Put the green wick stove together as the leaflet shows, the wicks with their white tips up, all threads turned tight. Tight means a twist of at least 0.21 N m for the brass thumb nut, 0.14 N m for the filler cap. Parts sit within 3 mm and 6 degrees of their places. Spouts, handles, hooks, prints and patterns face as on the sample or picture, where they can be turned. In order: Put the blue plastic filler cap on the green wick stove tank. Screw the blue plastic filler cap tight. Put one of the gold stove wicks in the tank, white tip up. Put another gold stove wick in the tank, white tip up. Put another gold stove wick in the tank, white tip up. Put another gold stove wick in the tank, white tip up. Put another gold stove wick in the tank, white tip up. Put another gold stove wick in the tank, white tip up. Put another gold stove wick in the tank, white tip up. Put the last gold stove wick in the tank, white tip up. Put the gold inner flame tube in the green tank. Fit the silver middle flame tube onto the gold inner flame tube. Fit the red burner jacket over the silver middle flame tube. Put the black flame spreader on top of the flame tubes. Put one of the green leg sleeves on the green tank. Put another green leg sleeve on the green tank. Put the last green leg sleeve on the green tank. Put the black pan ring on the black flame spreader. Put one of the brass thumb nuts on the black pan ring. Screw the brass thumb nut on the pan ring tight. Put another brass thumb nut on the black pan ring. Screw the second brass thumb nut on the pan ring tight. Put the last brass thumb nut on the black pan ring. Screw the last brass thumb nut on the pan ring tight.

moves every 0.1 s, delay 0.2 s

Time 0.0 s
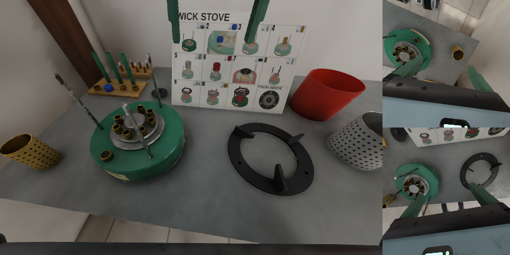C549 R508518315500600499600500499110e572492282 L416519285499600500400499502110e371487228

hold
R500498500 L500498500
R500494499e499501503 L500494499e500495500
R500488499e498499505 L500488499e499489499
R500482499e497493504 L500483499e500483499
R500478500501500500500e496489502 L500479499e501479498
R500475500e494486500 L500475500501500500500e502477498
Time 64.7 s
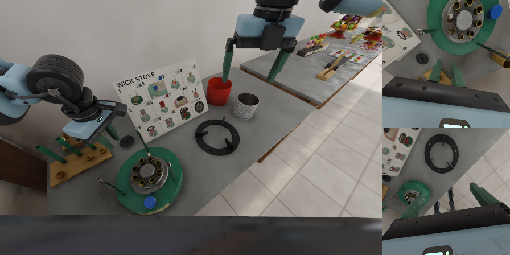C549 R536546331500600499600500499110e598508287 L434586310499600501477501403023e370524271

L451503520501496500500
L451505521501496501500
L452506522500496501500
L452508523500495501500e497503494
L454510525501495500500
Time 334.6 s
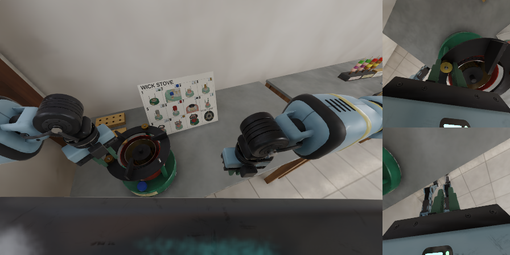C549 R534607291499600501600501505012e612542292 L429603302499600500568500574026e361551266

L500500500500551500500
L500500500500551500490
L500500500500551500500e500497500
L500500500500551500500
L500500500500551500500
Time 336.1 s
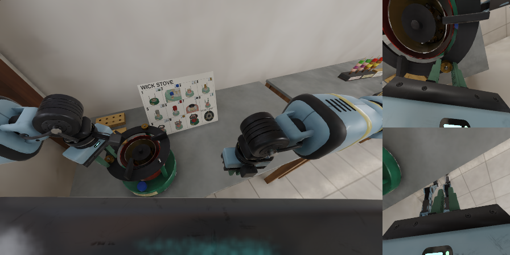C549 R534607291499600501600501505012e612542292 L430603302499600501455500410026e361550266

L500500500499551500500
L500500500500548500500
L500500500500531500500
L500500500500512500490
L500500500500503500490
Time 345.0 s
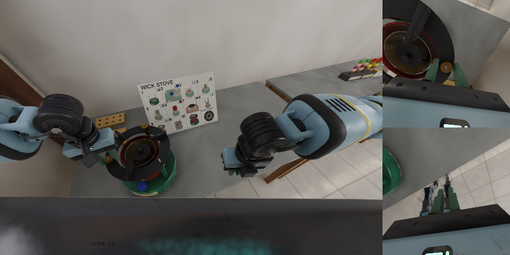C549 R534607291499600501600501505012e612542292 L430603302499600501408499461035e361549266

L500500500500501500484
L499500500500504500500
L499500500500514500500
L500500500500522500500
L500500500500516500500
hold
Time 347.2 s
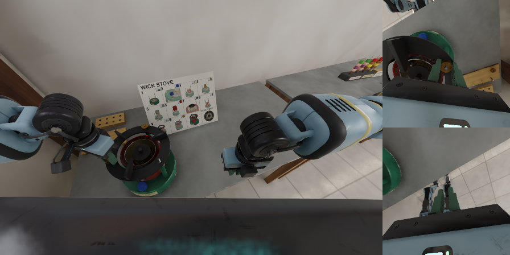C549 R534607291499600501600501505012e612542292 L429603302499600500405499531026e361550266

L500500500501514500500e500496500
L500500500500520500500
L500500500500521500500
L500500500500514500500
hold
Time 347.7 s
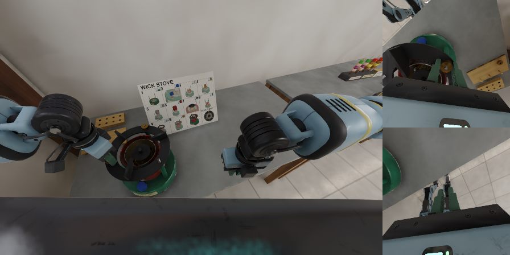C549 R534607291499600501600501505012e612542292 L429602302499600501414499550027e361549266

hold
L500500500500509500500
L500501500500517500500
L500501500500513501500
hold
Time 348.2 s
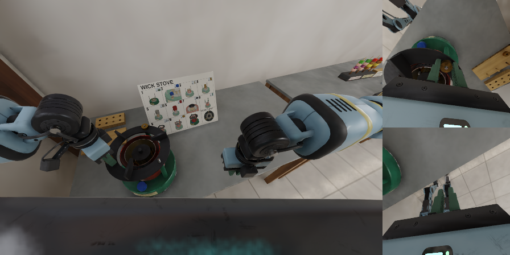C549 R534607291499600501600501505012e612542292 L429602302499600501423499564028e361549265

hold
L501500500500498500510
L501500500500493500508
L500500500500476500500
L500500500500458500500
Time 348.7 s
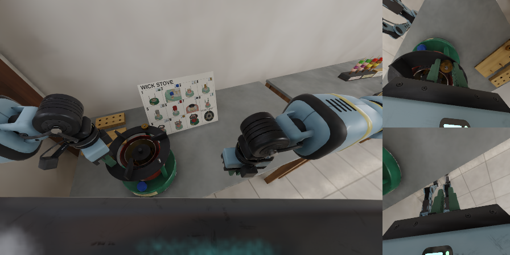C549 R534607291499600501600501505012e612542292 L430603302499600501426499568035e362549266

L500500501500450500500
L500500501500449500500e500498500
L500500500501449500500
L500500500501452500500
L500500500500470500500
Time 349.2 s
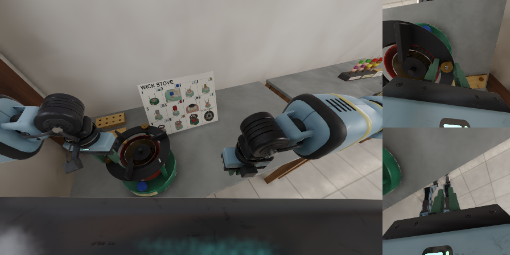C549 R534607291499600501600501505012e612542292 L430603302499600500400499493035e362549266

L499500500
hold
hold
L500500500500501500484
L501500500500505500500
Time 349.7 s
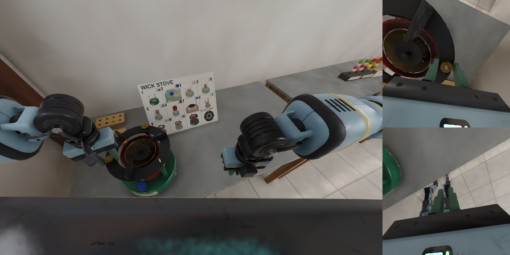C549 R534607291499600501600501505012e612542292 L429603302499600501409499458035e362550266

L501500500500515500500
L501500500500524500500
L500500500500518500500
L500500501500507500500
hold
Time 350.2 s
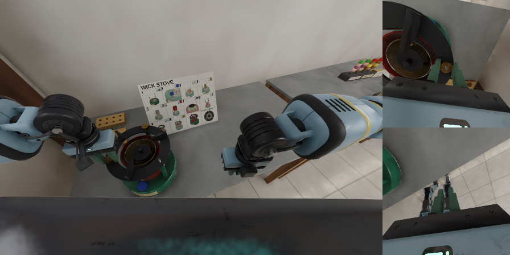C549 R534607291499600501600501505012e612542292 L430603302499600501402499480028e362550266

hold
L501500500500512500500
L501500500500522500490
L501500500500517500500
hold
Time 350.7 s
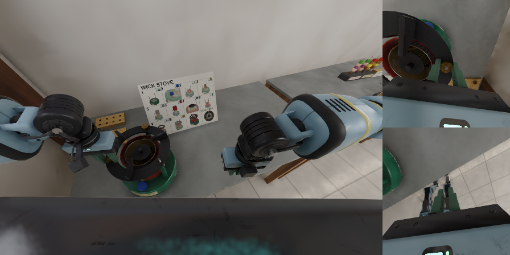C549 R534607291499600501600501505012e612542292 L430603302499600501400499494028e362550266

hold
hold
hold
L501500500500515499500e499496499
L501500500500528499500
L501500500500520500500
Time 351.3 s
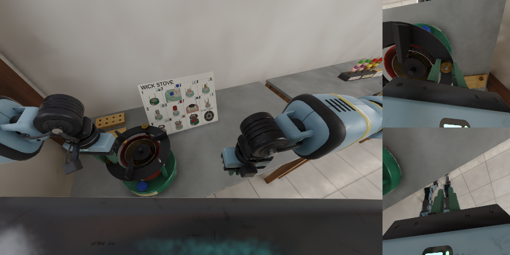C549 R534607291499600501600501505012e612542292 L430603302499600501400499507027e362550266

L501500500500507500500
hold
hold
L501500500500515500500
L501500500499527500500
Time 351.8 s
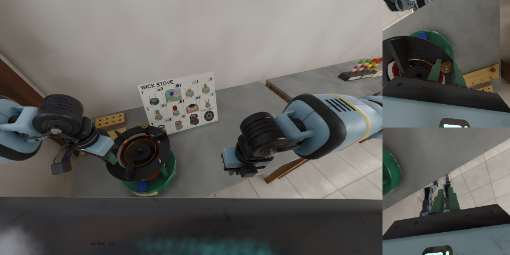C549 R534607291499600501600501505012e612542292 L430603302499600501405499531026e361549266

L501500500499520500500
L501500499500508500500
L500500499
hold
L500500499500502500500
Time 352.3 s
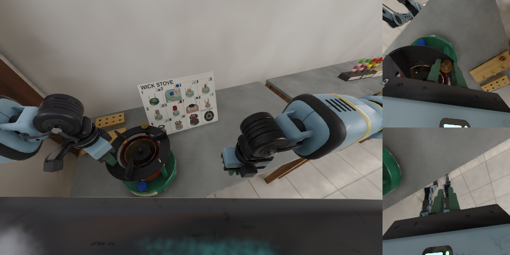C549 R534607291499600501600501505012e612542292 L430603302499600501416499554027e362549266

L500500499500508500500
L500500499500514500500
L500500499500511500500
hold
hold
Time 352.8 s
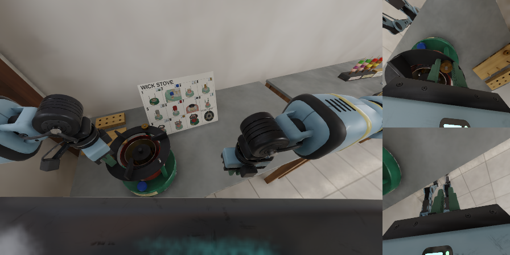C549 R534607291499600501600501505012e612542292 L429603302499600501424499564028e361549266

L501500500500498500510
L500500499500493500508
L500500499500478500500
L500500500500462500500e500498500
L500500500500455500500
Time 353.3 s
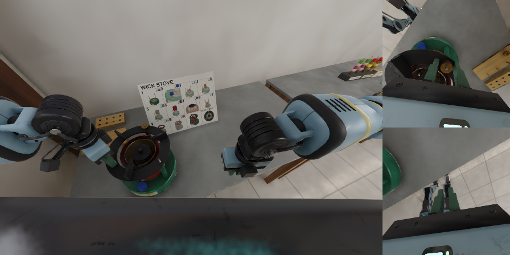C549 R534607291499600501600501505012e612542292 L429603301499600501419499559035e361549265

L500500501500453500500
L500500500500453500500
L500500500500457500500
L500500500500473500500
hold
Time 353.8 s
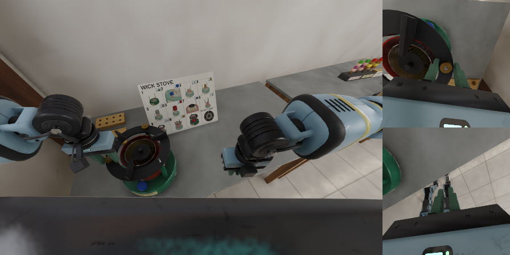C549 R534607291499600501600501505012e612542292 L429603301499600501402499478035e361550266

hold
hold
L499500500500501500484
L499500500500504500500
L500500500500512500500
L499500500500519500500e500496501
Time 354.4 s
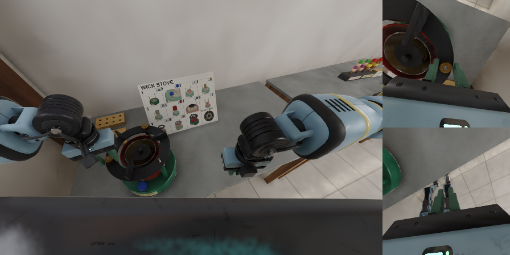C549 R534607291499600501600501505012e612542292 L429603302499600501407499464029e361550266

L499500500500515500500
hold
hold
hold
L499500499500510500490
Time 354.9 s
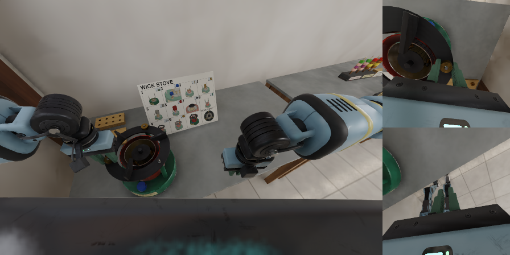C549 R534607291499600501600501505012e612542292 L429602301499600501401500483027e361548265

L500500500500519500500
L500500500500515501500
hold
hold
hold
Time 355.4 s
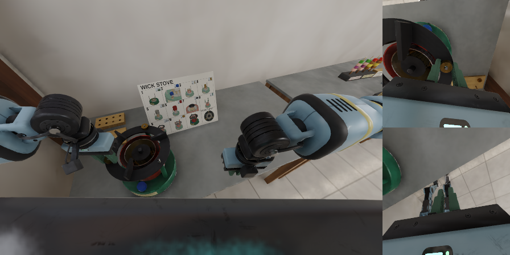C549 R534607291499600501600501505012e612542292 L429602301499600501400499501028e361549266

hold
L500500500499513500500
L500500500499524500500
L500500500500518500500
hold
hold
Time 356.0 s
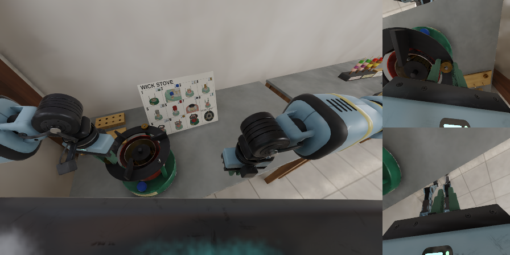C549 R534607291499600501600501505012e612542292 L429602301499600500402499519027e361549266

L500500500500507500500
L500500500500514500500
L500500500500518500500
L500500500500520500500
L500500500500514500500
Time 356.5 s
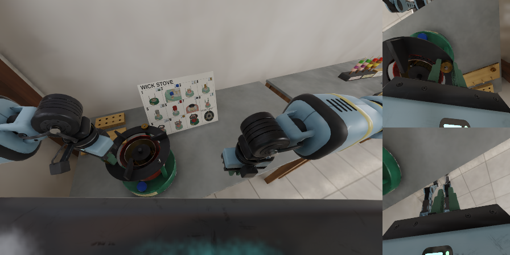C549 R534607291499600501600501505012e612542292 L429602301499600501406499534026e361549266

L500500500500506500500
hold
hold
L500499500500507500500
L500499500500513500500
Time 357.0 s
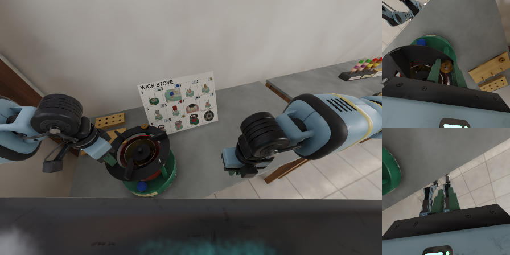C549 R534607291499600501600501505012e612542292 L429602301499600501414499552027e361549265

L500499500500510500500
hold
hold
L500500500500499500510
L500500500500495500508
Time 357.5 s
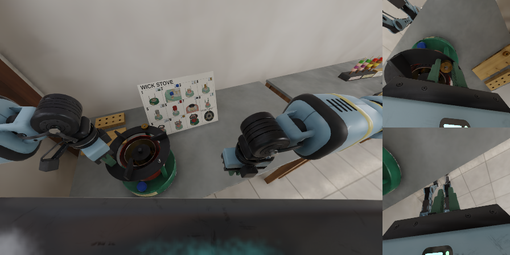C549 R534607291499600501600501505012e612542292 L429602301499600501421499562027e361549265

L500500500500480500500e500497500
L500500500500465500500
L500500500500458500500
L500501500500457500500
L500500500500457500500
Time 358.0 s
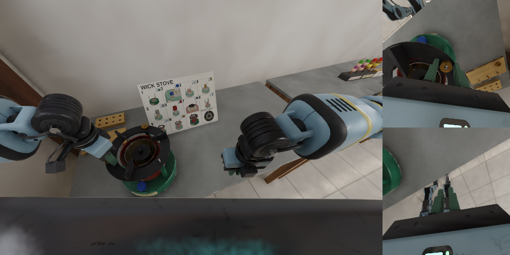C549 R534607291499600501600501505012e612542292 L429602302499600501407499536035e361549266

L500499500500460500500
L500500500500476500500
L500500500500491500500
hold
hold
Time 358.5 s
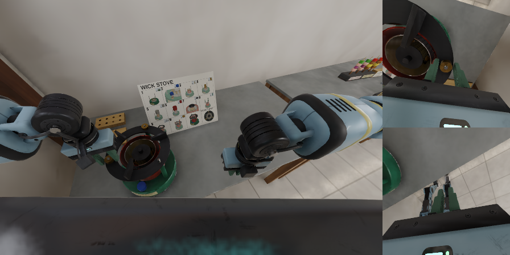C549 R534607291499600501600501505012e612542292 L429602302499600500405499468035e361550266

L500500500500502500484
L500501500500504500500
L500501500500510500500e501497501
L500501500500516500500
L500500500500512500500
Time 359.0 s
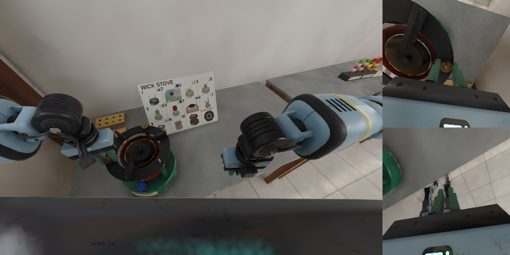C549 R534607291499600501600501505012e612542292 L429602302499600501405499469027e361550266

hold
hold
L500500500500501500510
L500500500500501500508
hold
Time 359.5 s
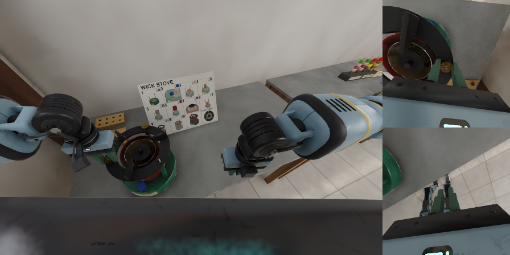C549 R534607291499600501600501505012e612542292 L429602302499600501401499483027e361549266

hold
L500499500
L500494500
L500488500
L498485501
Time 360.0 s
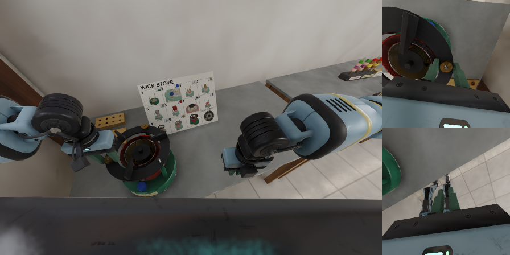C549 R534607291499600501600501505012e612542292 L429602302499600501401499484035e361549266

L496485502500499500503
L492490505500494500500
L486497508500487500500
L476501514500477500500
L468504519500470500500
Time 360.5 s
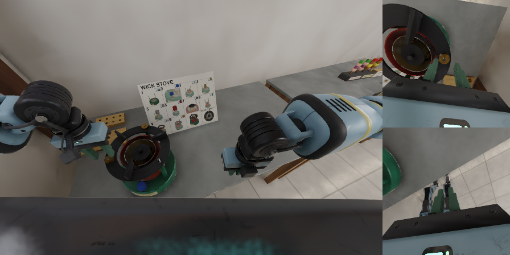C549 R534607291499600501600501505012e612542292 L427596303499600501402499478038e361547265

L467508520500471500500
L469511519500475500500
L472513518500475500500
L473515517501472501500
L468519519501467501500
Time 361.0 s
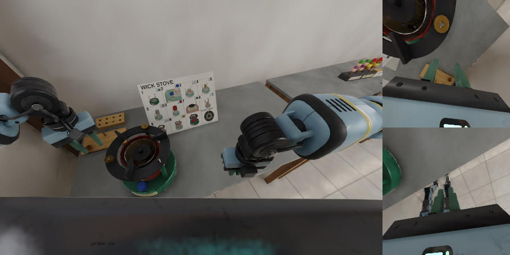C549 R534607291499600501600501505012e612542292 L411599313499600500425500434038e358547258

L464523522500463500500e499501497
L462526523500463500500
L462527523501464500500
L463530522501465500500
L465531522501467500500
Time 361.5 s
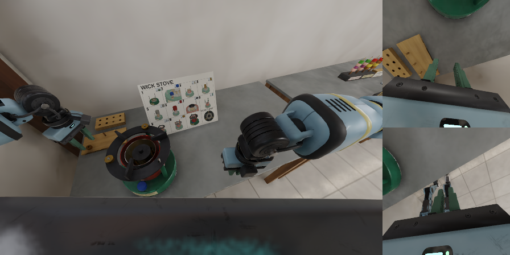C549 R534607291499600501600501505012e612542292 L392612325499600500481500402038e357549256

L466533521500468500500
L467533521500469500500
L469534520501471501500
L471533519501473501500
L476529515501478500500
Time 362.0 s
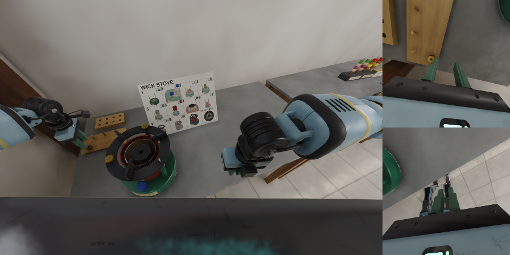C549 R534607291499600501600501505012e612542292 L373629336500600500542500409038e360554262

L482523512501483500500
L488516509500488500500
L493509505500493500500
L497504502
hold
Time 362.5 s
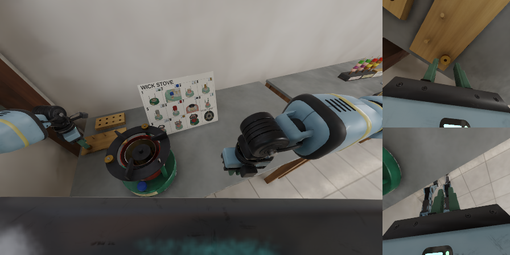C549 R534607291499600501600501505012e612542292 L362642343500600500570500429038e366561270

hold
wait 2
L501504500
L501509500500499500500
L501514499
L500515499
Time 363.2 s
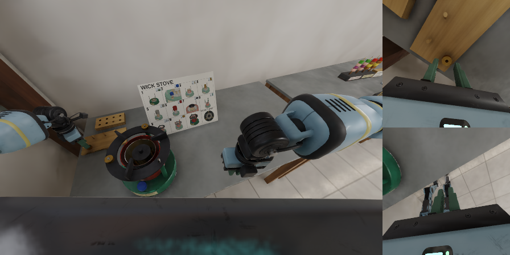C549 R534607291499600501600501505012e612542292 L362643343499600500571501429038e366562270

L500513500
L500508501
L500504500
hold
hold
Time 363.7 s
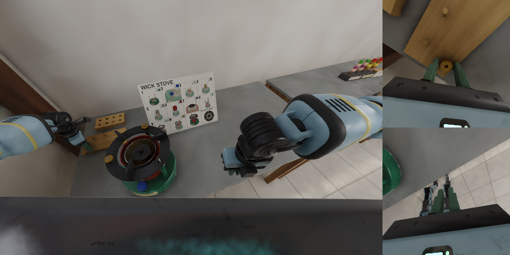C549 R534607291499600501600501505012e612542292 L362650343500600500572500430038e368565272

L500500500500500500480
hold
hold
hold
hold
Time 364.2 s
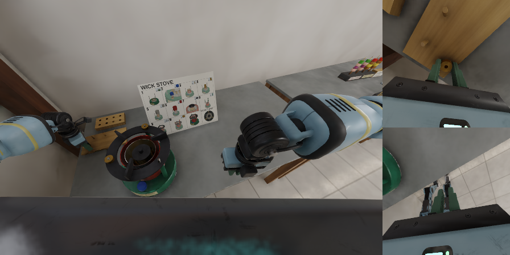C549 R534607291499600501600501505012e612542292 L362650343500600500572500430027e368565272

hold
L500494500
L501487500e495490498
L503481499
L508478496500499500500
L517470493500494500500
L526463490500488500500
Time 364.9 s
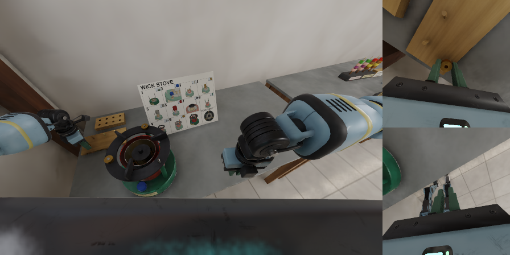C549 R534607291499600501600501505012e612542292 L363645343499600500572501430027e366562270

L531459488499486500500
L533459488499486500500
L535460487499486499500
L536462486499487499500
L538464486500487500500
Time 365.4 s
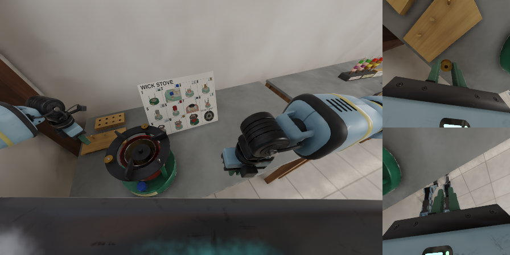C549 R534607291499600501600501505012e612542292 L376625337499600501584501446027e361554263

L540466485500486500500
L541468484499483500500
L543470484499481499500
L544472484499480499500e505492511
L544473483499480500500
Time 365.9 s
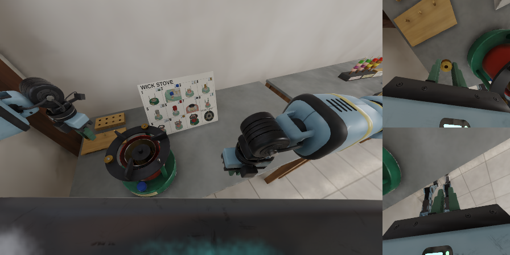C549 R534607291499600501600501505012e612542292 L397606329499600501596502471027e359549262

L545474483500481500500
L546477483499481500500
L546477483499480500500
L547478482500479500500
L548481482500478500500e520490529
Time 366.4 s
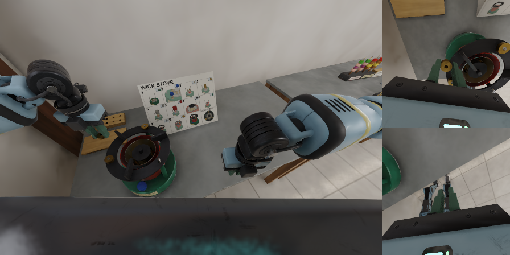C549 R534607291499600501600501505012e612542292 L422592320499600501600501507027e364547270

L548484482499478499500
L549488481499480499500
L550493481500481500500
L550501481500480500500
L547507482500480500500
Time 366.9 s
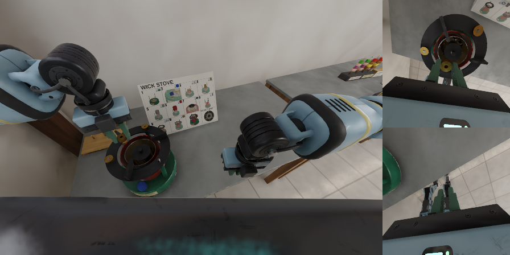C549 R534607291499600501600501505012e612542292 L448582310499600500590501545027e376542286

L539512486500484500500
L528514490500488500500
L516514494e513503508
L505511498500498499500
L501506499
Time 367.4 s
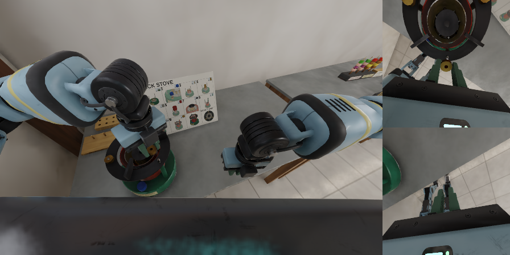C549 R534607291499600501600501505012e612542292 L471586301499600501571501570027e395543301

hold
hold
hold
hold
hold
L499502501
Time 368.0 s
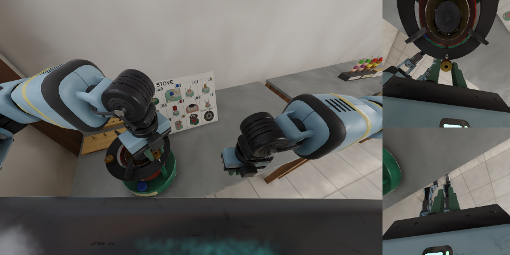C549 R534607291499600501600501505012e612542292 L472589300499600500570500571027e396543301

L499505501
L500506501
L500505500
L500505500
L499506501
L499506501
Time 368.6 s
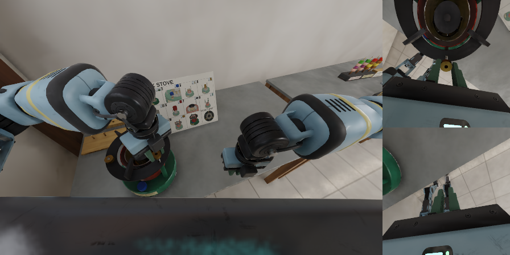C549 R534607291499600501600501505012e612542292 L472591300499600500570500571027e395545301

L500505501
L500505500
L500506500
L499506500
L499505501
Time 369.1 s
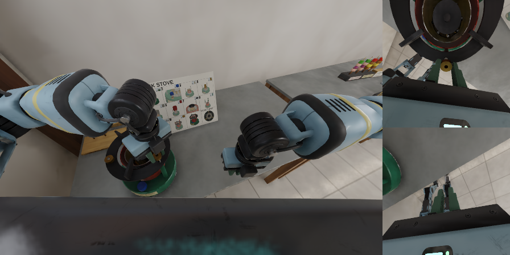C549 R534607291499600501600501505012e612542292 L472595301499600500570500571027e395547301

L500505500
L500506500
L500506500500500500490
L500505500
L500505500
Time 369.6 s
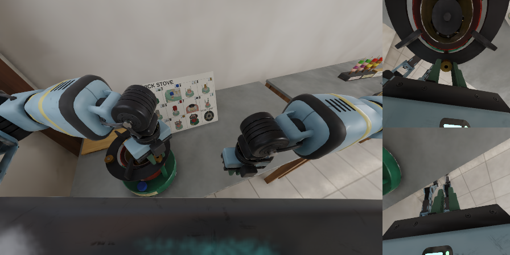C549 R534607291499600501600501505012e612542292 L472598301499600500570500571026e395549300

L500506500
L500506500
L500505500
L500506500
L500500500
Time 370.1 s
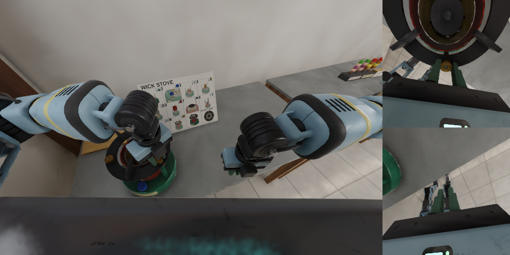C549 R534607291499600501600501505012e612542292 L472600301500600501570500571026e395550300

hold
hold
hold
hold
hold
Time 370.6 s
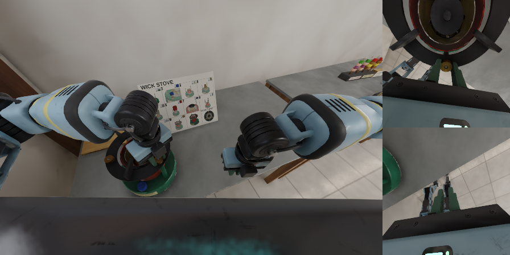C549 R534607291499600501600501505012e612542292 L472600301500600501570500571025e395550300

L500500500500516501500
L500501500499533501500
L500501500499544500500
L500501500499550500500
L500501500499553500500e500496500
L500501500499554500500
